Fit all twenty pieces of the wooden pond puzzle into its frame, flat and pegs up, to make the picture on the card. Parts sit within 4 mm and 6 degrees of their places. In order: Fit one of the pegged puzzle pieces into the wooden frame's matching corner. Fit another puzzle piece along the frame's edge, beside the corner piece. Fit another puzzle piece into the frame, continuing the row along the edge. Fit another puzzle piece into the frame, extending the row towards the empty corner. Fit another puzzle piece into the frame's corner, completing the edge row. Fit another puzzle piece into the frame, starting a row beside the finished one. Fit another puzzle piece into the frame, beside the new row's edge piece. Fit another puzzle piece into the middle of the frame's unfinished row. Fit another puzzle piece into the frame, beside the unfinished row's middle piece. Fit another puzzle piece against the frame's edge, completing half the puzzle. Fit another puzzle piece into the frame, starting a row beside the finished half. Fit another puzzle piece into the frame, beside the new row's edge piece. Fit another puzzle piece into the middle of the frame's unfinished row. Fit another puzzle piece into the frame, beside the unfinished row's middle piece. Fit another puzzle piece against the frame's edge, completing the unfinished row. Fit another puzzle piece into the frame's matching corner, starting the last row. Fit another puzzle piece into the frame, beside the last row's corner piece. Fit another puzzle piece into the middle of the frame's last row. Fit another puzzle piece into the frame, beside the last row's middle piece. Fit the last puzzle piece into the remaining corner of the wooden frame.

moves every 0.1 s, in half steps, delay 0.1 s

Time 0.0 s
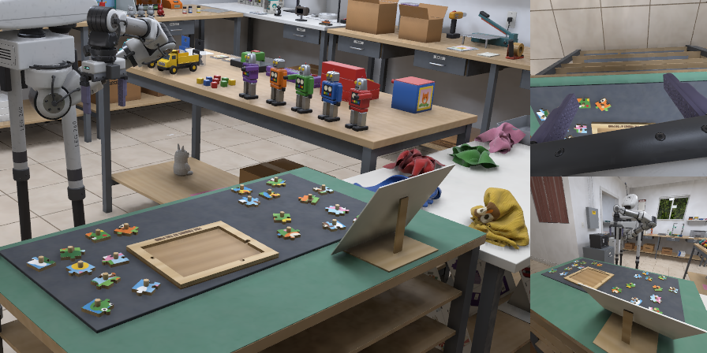C519 R403619711501600499559500581110e424585796

hold
B503501500
B512503499
B525506498
B537509496
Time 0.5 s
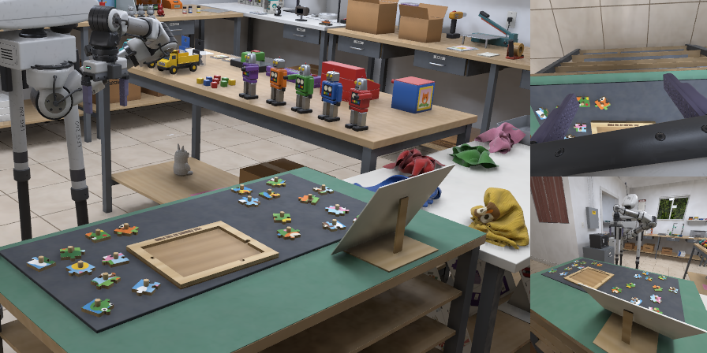C519 R405618710501600499559500581110e426585795

B547511495
B555513495
B560514495
B563515494
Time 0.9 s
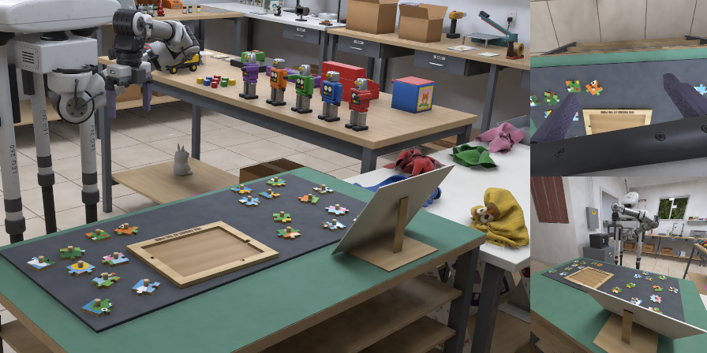C519 R424618700501600499560500580110e444585786

B563515494
B561514494
B555513495
B548511495
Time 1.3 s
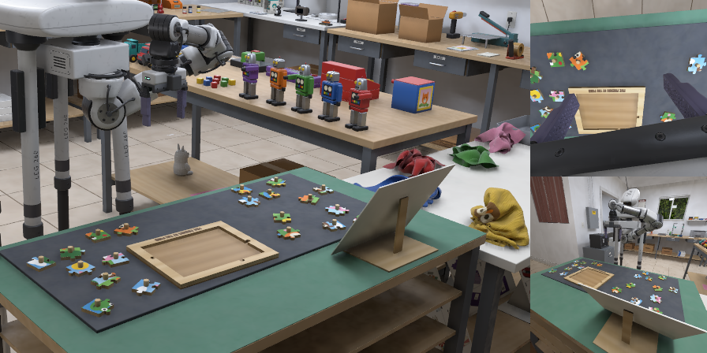C519 R450619685500600499562500579110e474585770

B539509496
B528506497
B515504499
hold
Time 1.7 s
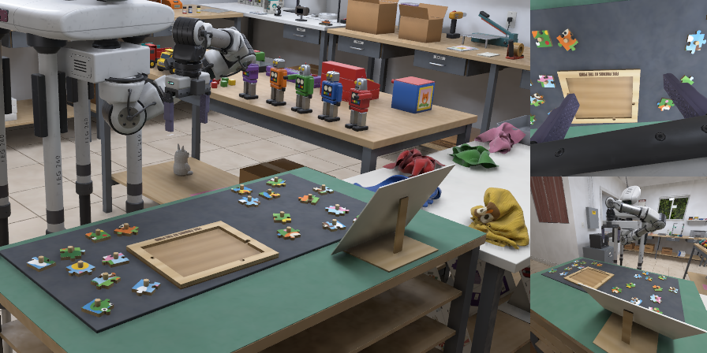C519 R461619679500600499562500578110e485585763

hold
hold
hold
hold
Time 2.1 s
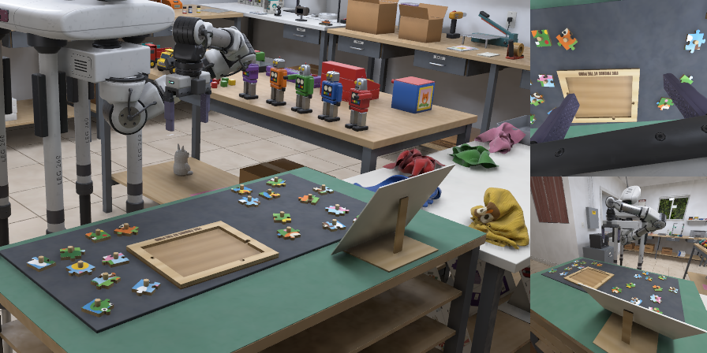C519 R460619679501600499562500578110e486585763

hold
hold
R490524485501508501460
R476548467501518501460
R460560443501528501460
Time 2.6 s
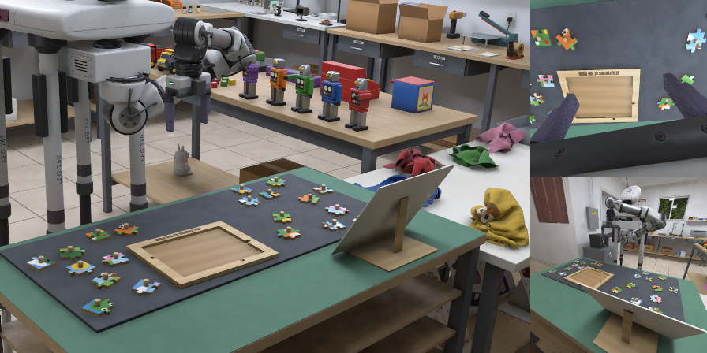C519 R460620678500600499564500577110e487585762

R450558425500532500500
R438556409499534499460e530528369
R430556399499534499460e522534354
R426558395499536501460e503522354
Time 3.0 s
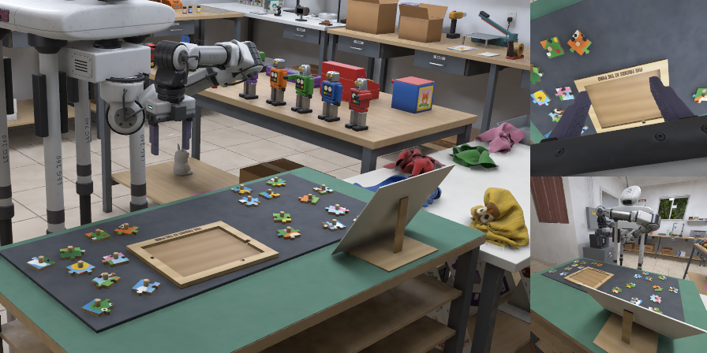C519 R449633663500600500579500561070e493589741

R425556393499536501500
R425556393499534501500
R426556392499534501500
R426558392497536500500
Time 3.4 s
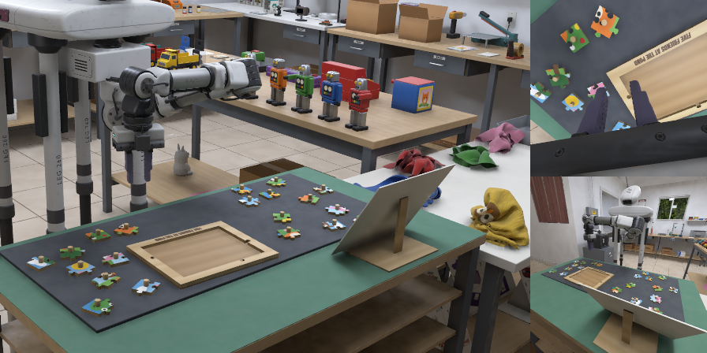C519 R434645641500600501592500538030e491593710

R427556393497536500500
R433556402499534501500
R441558411499534501500
R453558431497532500500
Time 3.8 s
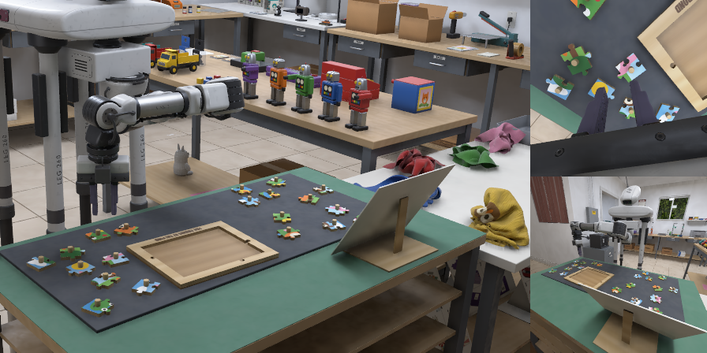C519 R418657619500600501599500513030e480601685

R466556449497526500500
R481556468497518500500
R490554482499510501500
R496534493499504501500
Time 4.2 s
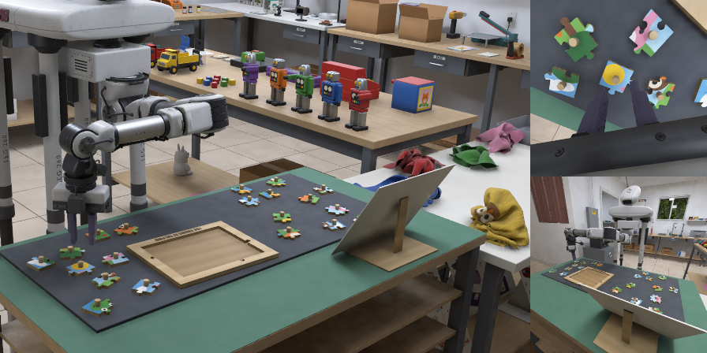C519 R410670608501600501600499494030e473609673

hold
hold
hold
R499510501
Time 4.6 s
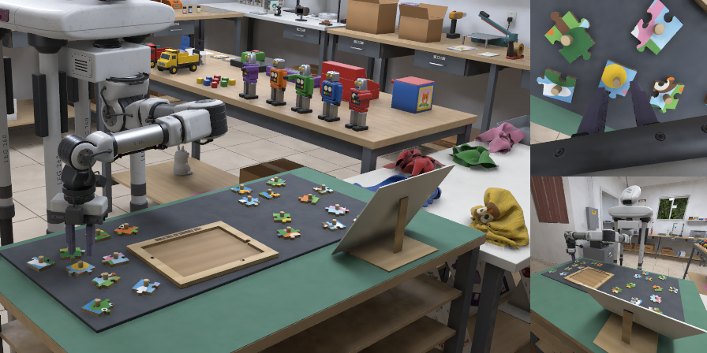C519 R410674607500600500600500492030e472611672

R496522502500500500495
R497532500
R500536500500500500489
R500528500
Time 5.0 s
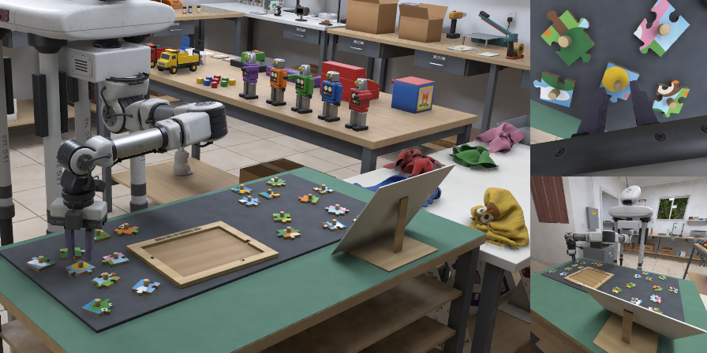C519 R409679607500600500600500492020e473614672

R500514500500500500481
R500504500
R500502500
hold
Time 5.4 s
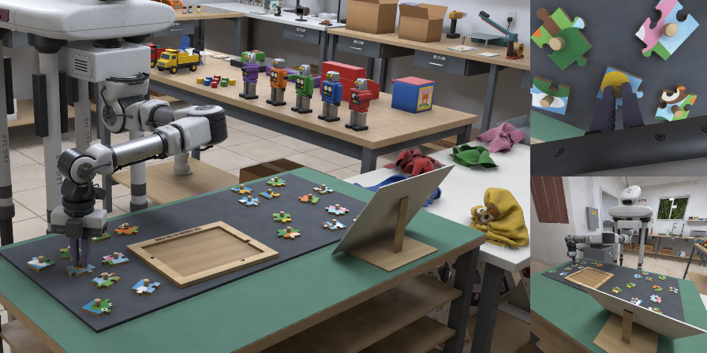C519 R409682607500600500600500492010e472615671

R500498500
R500482500
R503462500500496500500
R511452500500478500500
R523456499500454500500
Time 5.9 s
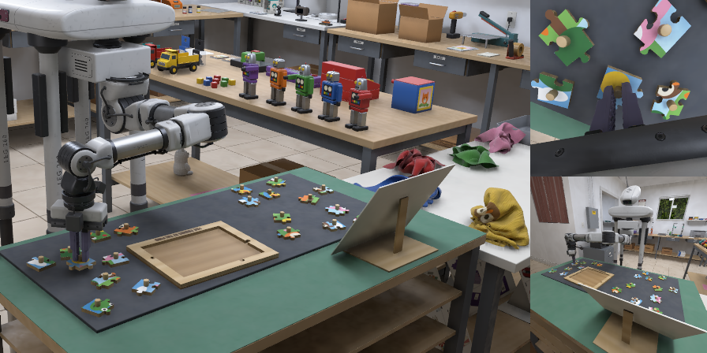C519 R410675607500600500600500498010e473611672

R538470500501430499500
R552482500501414499500
R564490499500408500500
R569492499500408500500
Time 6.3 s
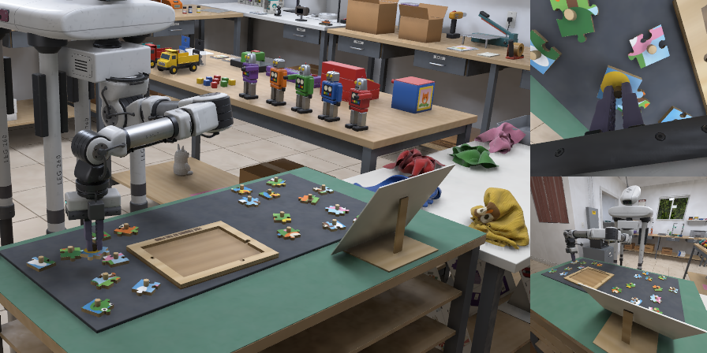C519 R421671607500600500584500554010e477607678

R572496499501408499500
R572498499501408499500
R575498499500406500500
R575498499500406500500
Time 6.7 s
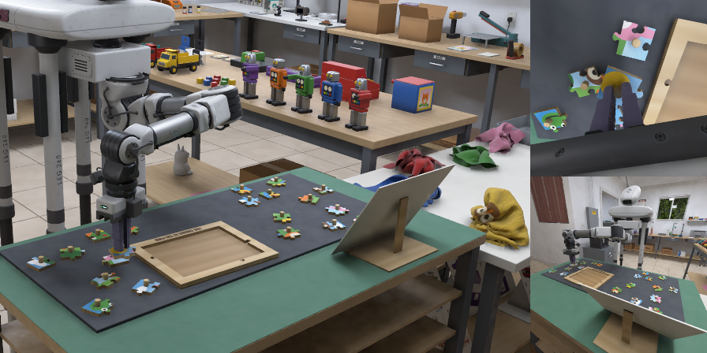C519 R437670607500600500530500595010e482604685

R574502501501408499500
R572502499501408499500
R574504498500406500500
R574504498500406500500
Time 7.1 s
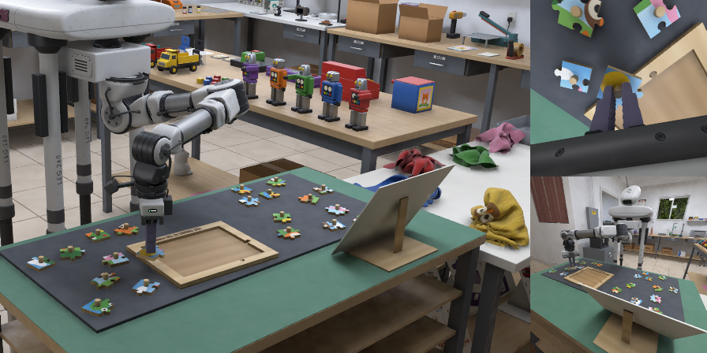C519 R450670607500600500471500596010e484602690

R566504499501408499500e503484517
R558504500501410499500
R545504499501416499500
R534504499500428500500
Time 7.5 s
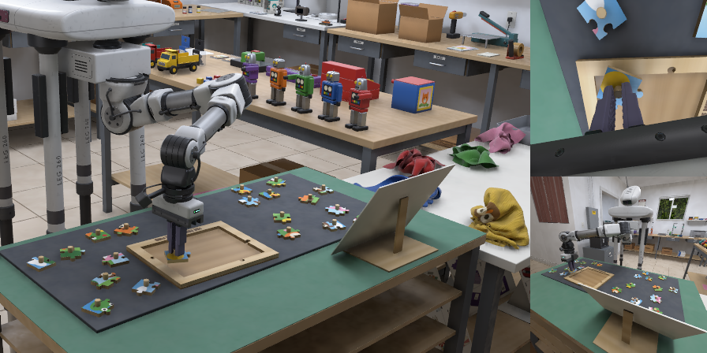C519 R464671607500600500417500556010e485599694

R520510499499450499500
R511518500499472499500
R506520500501488499500
R501520499
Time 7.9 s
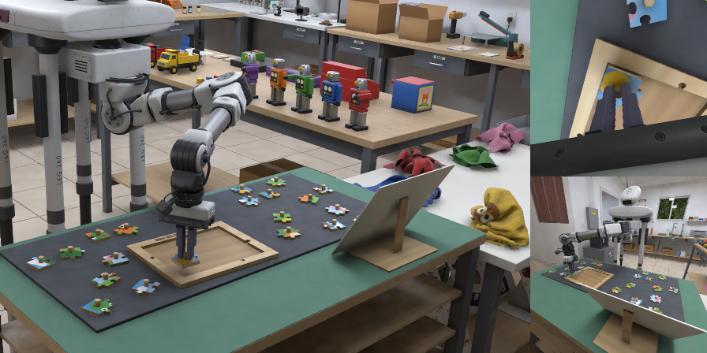C519 R468674607500600499404501527010e486599695

R499512499500500500500
hold
hold
R502504504
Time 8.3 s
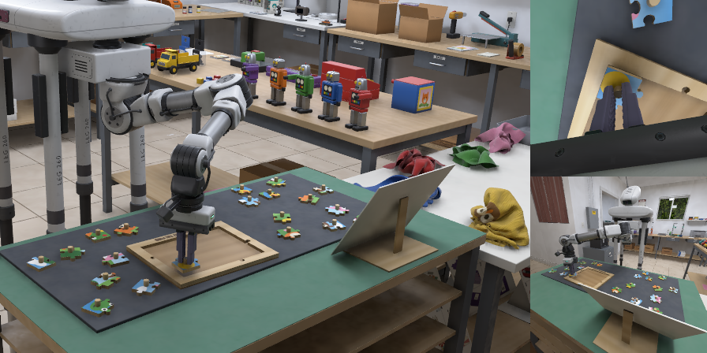C519 R468676607500600500404500527010e486600694

R504510507499502499500
R504512504
R501512501
R500510500
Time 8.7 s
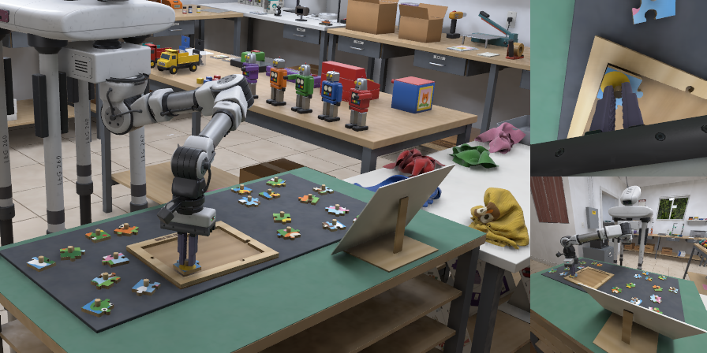C519 R469678607501600499404501528010e486600695

R500510500
hold
hold
R500500500
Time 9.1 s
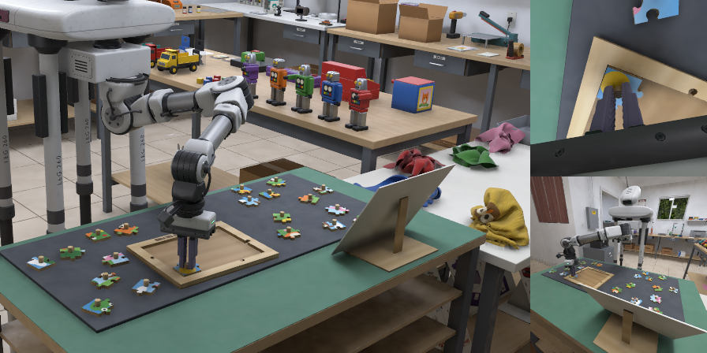C519 R469679607501600499404501528010e487601695

hold
R500502500
R500506500
R500510500501500499511
R500508500
R500504500500500500500
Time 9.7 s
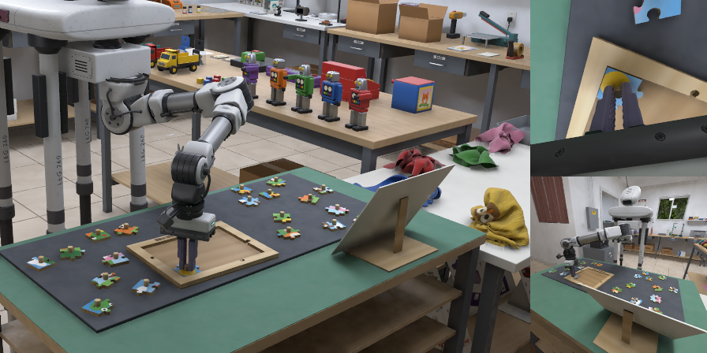C519 R469680607502600499404502528010e487602694

hold
R500496500500500500509
R500478500
R497464497500504500500
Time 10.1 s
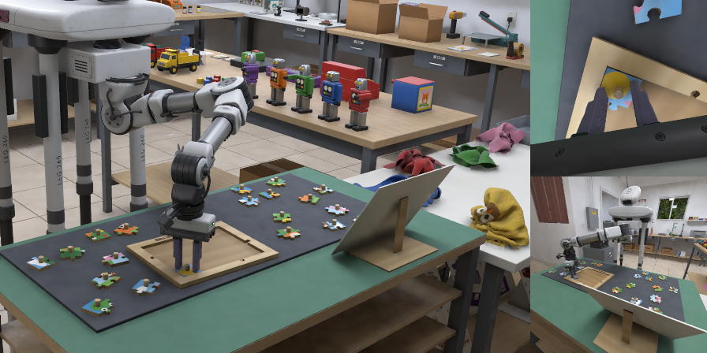C519 R469680607501600500404501527030e487602694

R488462489500518500500
R475470480500534500500
R459480464500552500500
R449492452500566500500
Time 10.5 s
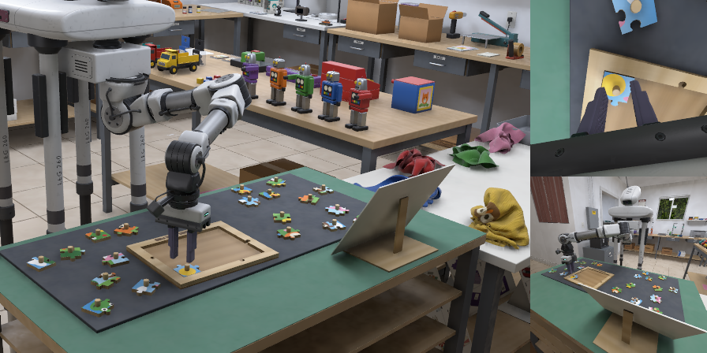C519 R465673604501600499410502544030e485600693

R440500447500572500500
R440502447500570500500
R452502455500562500500
R465506467500554500500
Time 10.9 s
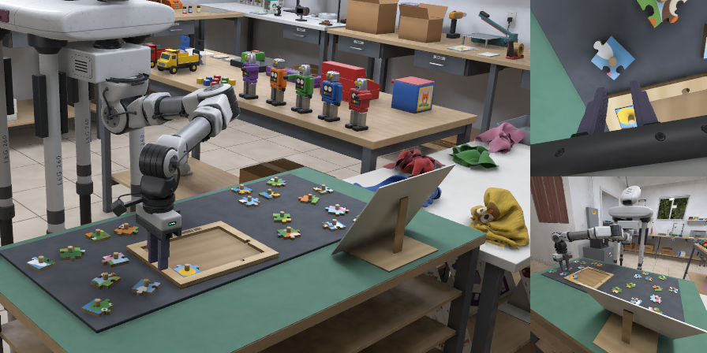C519 R453673593501600499443501582030e479604681

R478514482500538500500
R487522490500522500500
R496516496
hold
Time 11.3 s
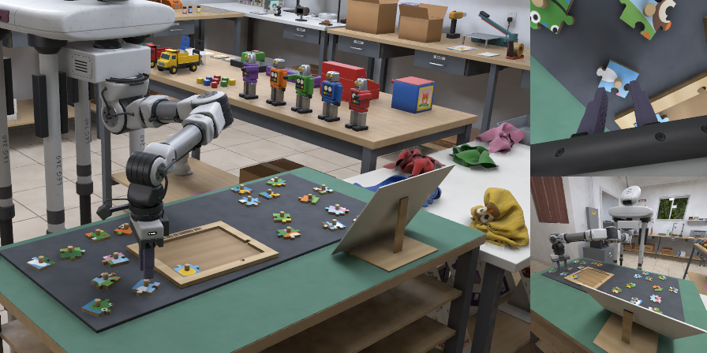C519 R449676589501600500465501594030e475607676

R500500500
hold
R500504500500500500495
R500520500
R500536500500500500489
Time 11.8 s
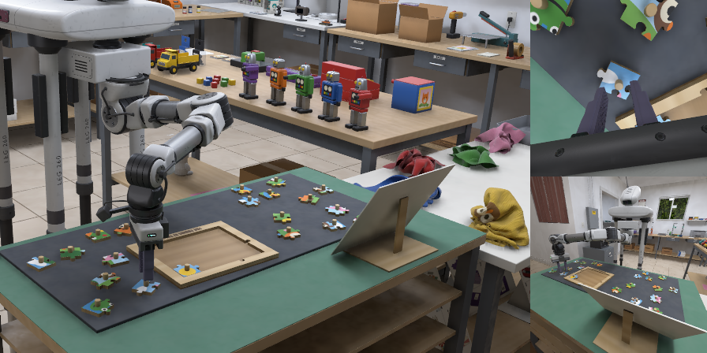C519 R449677589502600500465501594030e475608675

R500532500
R500518500500500500481
hold
hold
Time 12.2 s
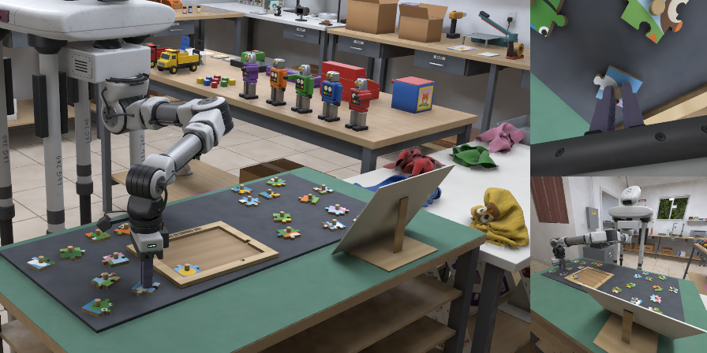C519 R449682589501600500465501594010e475611675

hold
R500498500
R500482500
R501462501499496501500
R507452507500478500500
R513456512500454500500
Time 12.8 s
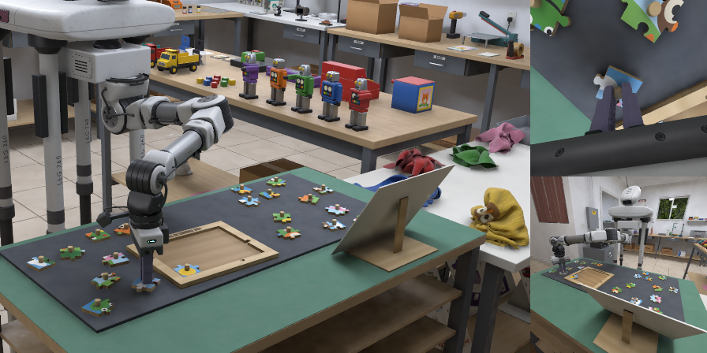C519 R449678589501600499464501593010e475609676

R522468518500432500500
R532482524500416500500
R536492531500408500500e518470533
R541496536500408500500e518470536
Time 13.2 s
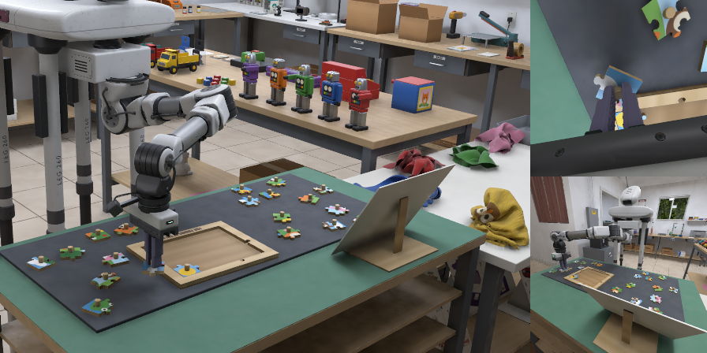C519 R454671594501600499421501561010e478601682

R541498536500408500500
R542500537501408501500
R542500537501408501500e524494539
R541500536501408499500e524500536
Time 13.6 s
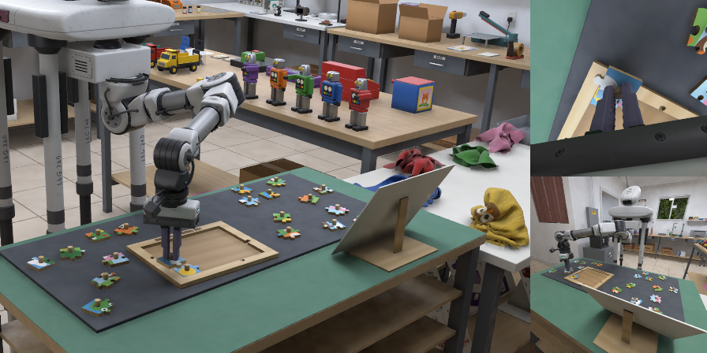C519 R462671601501600499400501506010e481597688

R541502536501408499500e524502539
R541502536501408499500e525510540
R539504534500408500500
R533504529500410500500
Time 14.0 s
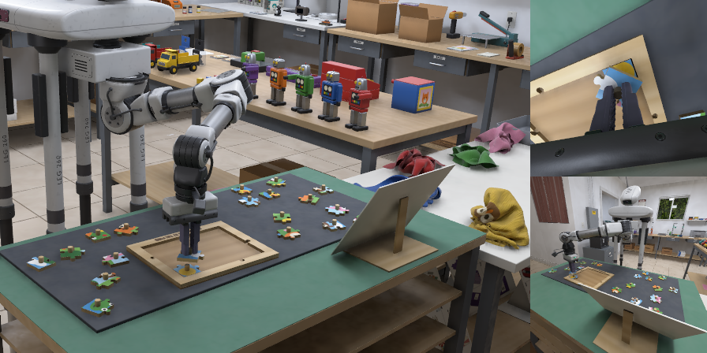C519 R471671609501600500419501442010e487598697

R526502522500418500500e509496522
R517502516500430500500e513514518
R512510511500450500500
R507518507501470499500
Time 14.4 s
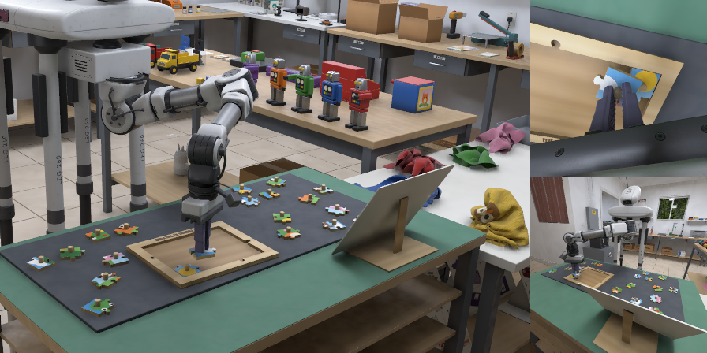C519 R477672614501600499466500406010e489598702

R503526503
R500528500500496500500
R501520499
hold
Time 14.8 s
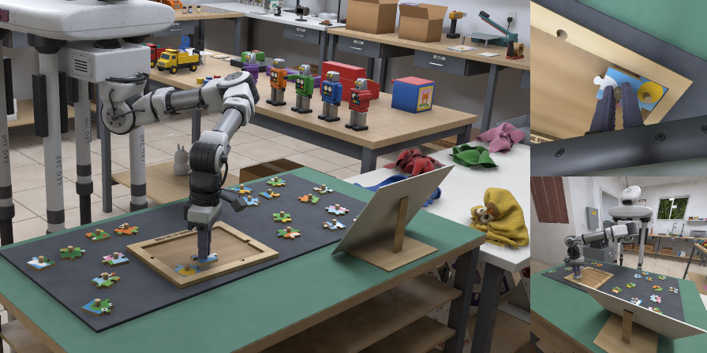C519 R478677615501600500479500402010e490600703

R500500500
hold
R500500500
R499504501
R499508501
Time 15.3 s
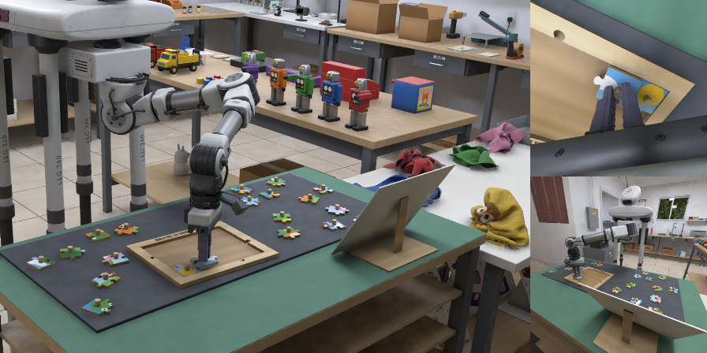C519 R478678614501600500480500402010e490601702

R500510503
R500510500
hold
hold
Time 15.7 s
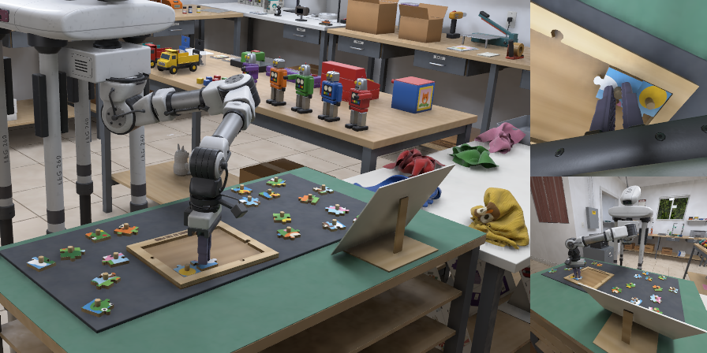C519 R478680615501600500480500402010e491602702

hold
R500506500
R500510500500502500511
R499508499
hold
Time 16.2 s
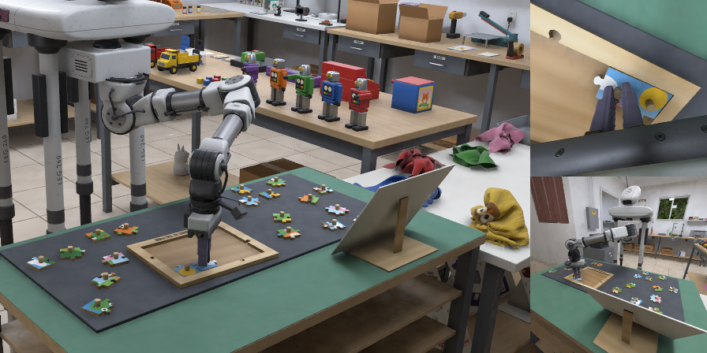C519 R478681615501600500479500402010e491602702

hold
R500502500
hold
R500496500500500500509
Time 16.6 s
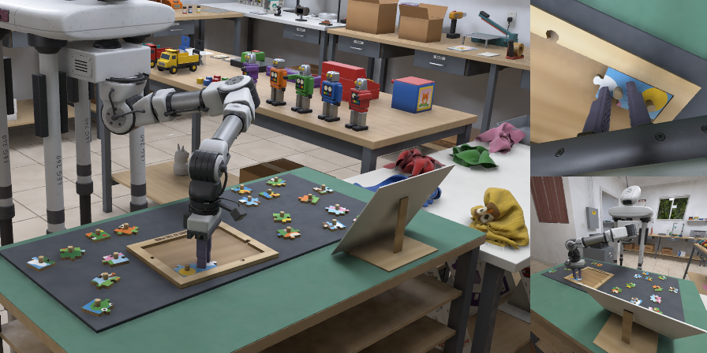C519 R477681614501600500479500402021e491603702

R500480500
R503464503500498500500
R516462512
R532470527
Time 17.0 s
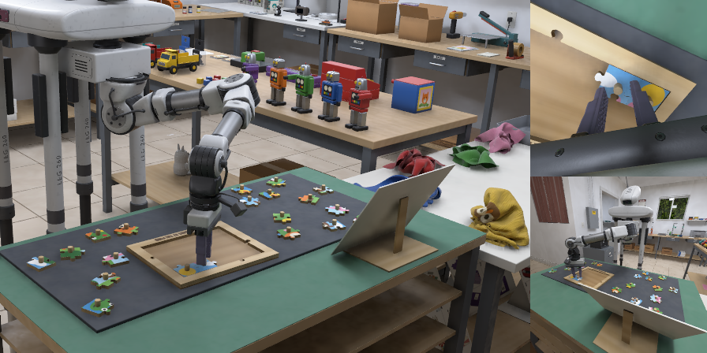C519 R478676615501600499479500402030e491600704

R554480548
R573488563
R589492575
R597494583499500501500
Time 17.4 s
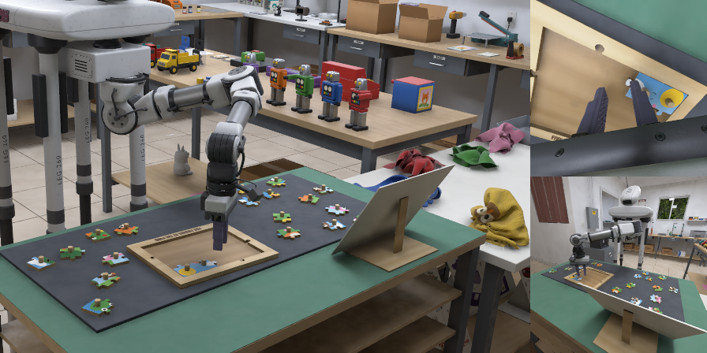C519 R488672624502600500480500402030e493598713

R602494587
R602496587500498500500
R602498587
R602500587
